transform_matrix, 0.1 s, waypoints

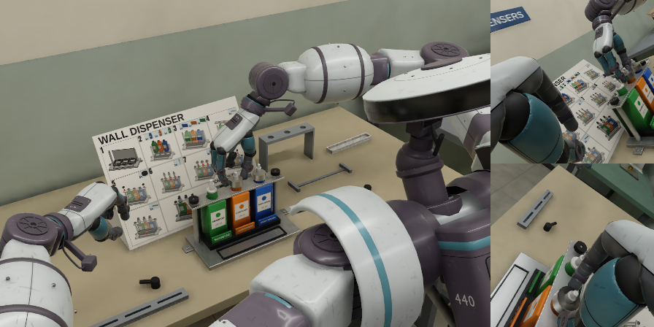R 620 139 969, -1 -2 -100, -6 100 -1, 16, tips 21 31 153, 23 82 155, 9 54 92. L 505 451 1014, 42 -41 -81, -58 57 -58, 4, tips 21 -41 153, 24 -76 155, 8 -54 93. Base. Camera -383 575 1671, 77 -36 -52, -43 -90 -2
right matrix: -0.998 -0.065 -0.007 0.620 -0.065 0.998 -0.015 0.139 0.008 -0.015 -1.000 0.969; gripper: 0.016; thumb: 0.021 0.031 0.153; index: 0.023 0.082 0.155; middle: 0.009 0.054 0.092
left matrix: -0.703 -0.575 0.418 0.505 -0.711 0.572 -0.408 0.451 -0.005 -0.584 -0.811 1.014; gripper: 0.004; thumb: 0.021 -0.041 0.153; index: 0.024 -0.076 0.155; middle: 0.008 -0.054 0.093
base: 0.000 0.000 0.000

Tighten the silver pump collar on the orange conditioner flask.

right matrix: -0.971 0.238 -0.004 0.618 0.238 0.971 -0.008 0.138 0.002 -0.008 -1.000 0.969; gripper: 0.001; thumb: 0.022 0.037 0.152; index: 0.024 0.076 0.154; middle: 0.009 0.054 0.091
left matrix: -0.703 -0.575 0.419 0.505 -0.712 0.572 -0.407 0.451 -0.005 -0.584 -0.812 1.013; gripper: 0.005; index: 0.023 -0.076 0.155
